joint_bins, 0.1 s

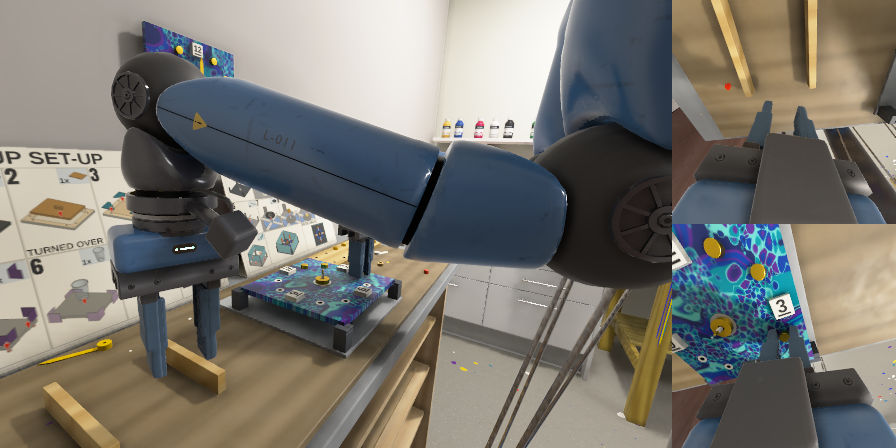R joints -25 -2 104 0 -101 32, 394 -73 921, 1 0 -100, -14 -99 0, 17. L joints 15 -3 110 0 -107 -34, 398 304 948, 0 0 -100, -32 -95 0, 34. Torso joints 816. Base. Camera 141 466 1136, 49 -85 -21, -86 -51 5

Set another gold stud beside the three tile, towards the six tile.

128 128 128 128 128 128 72 128 128 128 128 128 128 91 128 128 128 128
